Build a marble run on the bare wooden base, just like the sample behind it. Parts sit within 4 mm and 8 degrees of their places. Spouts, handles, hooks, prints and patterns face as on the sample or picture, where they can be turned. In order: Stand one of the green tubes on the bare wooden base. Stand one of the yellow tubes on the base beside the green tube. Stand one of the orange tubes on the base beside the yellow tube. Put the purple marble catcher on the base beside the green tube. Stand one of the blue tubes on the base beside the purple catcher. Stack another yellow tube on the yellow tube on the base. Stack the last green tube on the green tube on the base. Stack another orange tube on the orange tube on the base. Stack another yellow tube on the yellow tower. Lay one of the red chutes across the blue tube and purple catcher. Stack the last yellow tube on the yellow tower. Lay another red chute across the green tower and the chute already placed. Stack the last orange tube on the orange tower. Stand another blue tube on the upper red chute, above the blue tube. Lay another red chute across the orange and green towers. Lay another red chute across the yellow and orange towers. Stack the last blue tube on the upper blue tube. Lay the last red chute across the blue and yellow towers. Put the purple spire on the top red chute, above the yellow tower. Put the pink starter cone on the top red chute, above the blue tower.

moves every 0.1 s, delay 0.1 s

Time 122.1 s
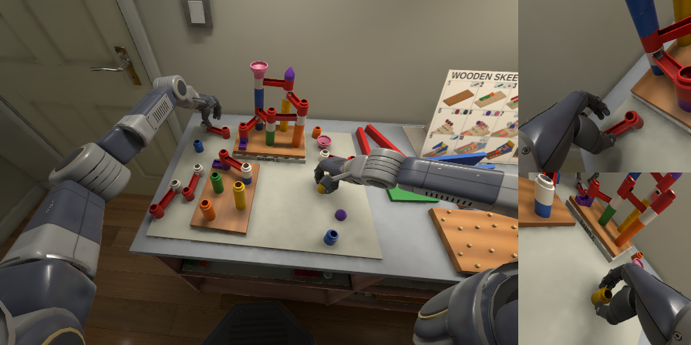C552 R551635345500600500468500595024t516529623i524568625m506569624r490540563l479540557e621556279 L456625413504599509463510408035t515478624i524428626m506429625r490460566l479461560e424577309

R499498498t502525491i498486496m500486495l501501498
R499489498t502526490i498486496m500485495r500500497l500500498e498489502
R497477498t502527490i498486496r500500497l500500498e497480502
R486468496500497500500e495474505
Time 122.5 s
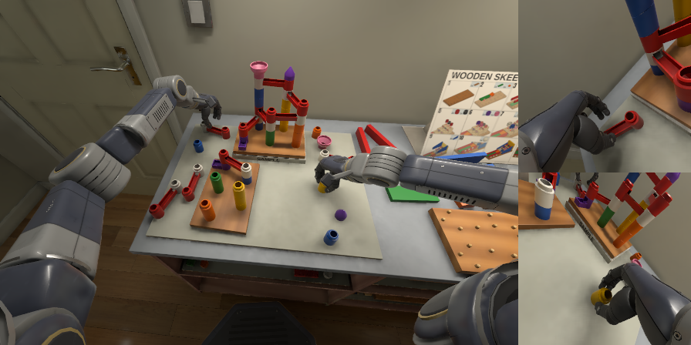C552 R551630345500600500469500595023t516529623i524567625m506568625r490540559l479541554e621552278 L456625413504599509463510408035t515478624i524428626m506429625r490460566l479461560e424577309

R475464493500494500500r500501498l500501498e491473510 L499499498
R464466490500491500500e491487514
R458471489500490500500e489501520
R455476488500489500500r499501499l500501498e486504525
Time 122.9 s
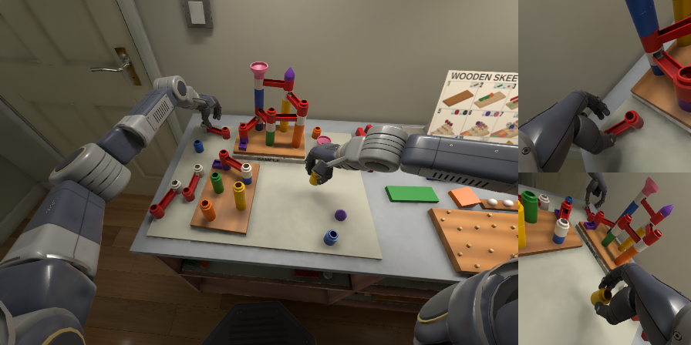C552 R537616341500600500457500590023t516529624i524566625m506567625r490541558l478541552e617546284 L456626413504599509463510408035t515478624i524428626m506429625r490460566l479461560e424577309

R453479488500488500500e483508529
R453480487500488500500e480507530
R453479486500488500500r500501499e475498530
R453478487500488500500e472491529
